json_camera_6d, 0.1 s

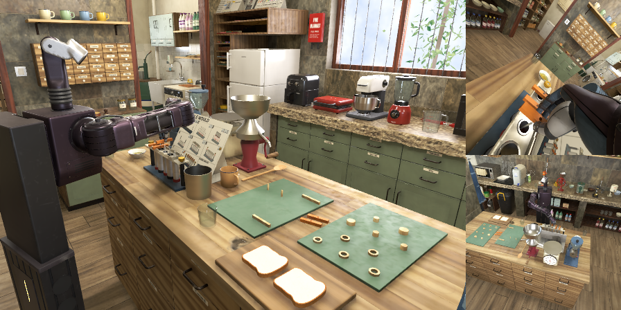R -328 -75 1551, 0 94 33, -60 -27 76, 10, tips 12 27 104, 20 49 106, 5 49 105, -9 36 47, -18 35 43. Base. Camera 1537, -1 -94 -33
{"arm": {"position": [-0.328, -0.075, 1.551], "rotation": [-0.801, 0.196, -0.565, -0.598, -0.265, 0.756], "gripper": 0.010, "thumb": [0.012, 0.027, 0.104], "index": [0.020, 0.049, 0.106], "middle": [0.005, 0.049, 0.105], "ring": [-0.009, 0.036, 0.047], "little": [-0.018, 0.035, 0.043]}, "base": [0.000, 0.000, 0.000]}

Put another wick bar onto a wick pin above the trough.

{"arm": {"position": [-0.327, -0.071, 1.552], "rotation": [-0.801, 0.202, -0.563, -0.598, -0.263, 0.757], "gripper": 0.000, "thumb": [0.013, 0.038, 0.101], "index": [0.019, 0.043, 0.104], "middle": [0.005, 0.043, 0.103], "ring": [-0.008, 0.035, 0.047], "little": [-0.018, 0.035, 0.042]}, "base": [0.000, 0.000, 0.000]}
